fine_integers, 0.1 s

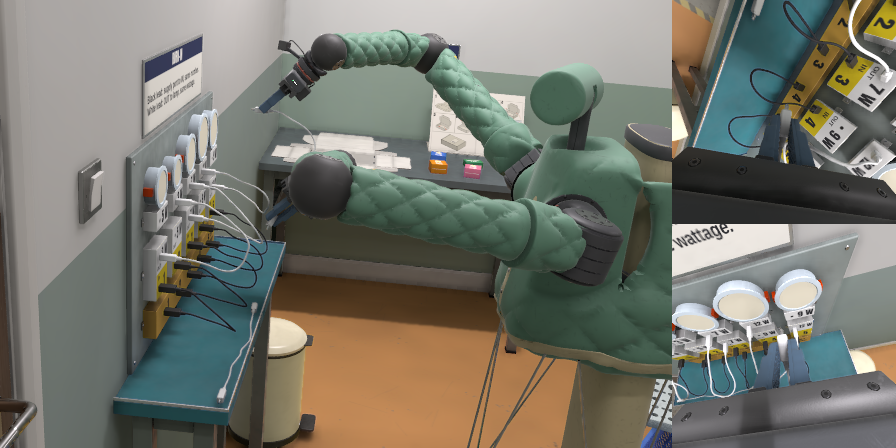R 778 -216 1201, 71 0 -71, 0 -100 -1, 12. L 731 -119 945, 72 1 -69, 66 29 69, 12. Base. Camera 525 1734 1591, 3 -94 -33, -100 -6 8
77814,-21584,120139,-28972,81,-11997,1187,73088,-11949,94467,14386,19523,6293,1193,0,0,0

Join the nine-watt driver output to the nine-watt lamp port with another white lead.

77946,-23917,117759,-29030,50,-12006,0,74285,-11701,96005,18004,17082,7813,23,2,-3,-4
